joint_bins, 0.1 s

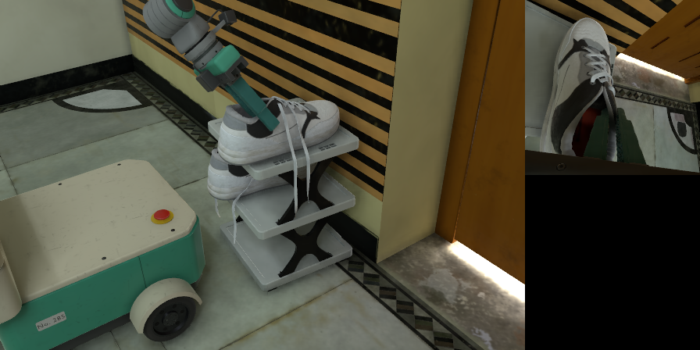R joints 137 -42 -17 93 35 -52 31, 272 -204 415, 46 -42 -78, -7 -90 44, 11. Camera -215 -977 885, 43 72 -54, 84 -54 -5

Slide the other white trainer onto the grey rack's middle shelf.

125 128 130 126 135 130 122 81
